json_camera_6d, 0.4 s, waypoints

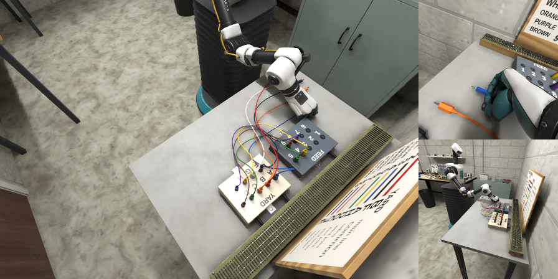R 373 -116 836, 33 23 91, 63 67 -40, 0, tips 19 36 105, 19 55 106, 7 43 71, -10 40 63, -22 40 57. Base. Camera 694, -5 -47 -88
{"arm": {"position": [0.373, -0.116, 0.836], "rotation": [0.701, -0.708, -0.080, 0.629, 0.668, -0.397], "gripper": 0.000, "thumb": [0.019, 0.036, 0.105], "index": [0.019, 0.055, 0.106], "middle": [0.007, 0.043, 0.071], "ring": [-0.010, 0.040, 0.063], "little": [-0.022, 0.040, 0.057]}, "base": [0.000, 0.000, 0.000]}

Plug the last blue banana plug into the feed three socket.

{"arm": {"position": [0.372, -0.130, 0.810], "rotation": [0.700, -0.709, -0.086, 0.631, 0.670, -0.391], "gripper": 0.000, "thumb": [0.018, 0.043, 0.103], "index": [0.020, 0.048, 0.104], "middle": [0.007, 0.043, 0.066], "ring": [-0.010, 0.040, 0.059], "little": [-0.021, 0.041, 0.054]}, "base": [0.000, 0.000, 0.000]}
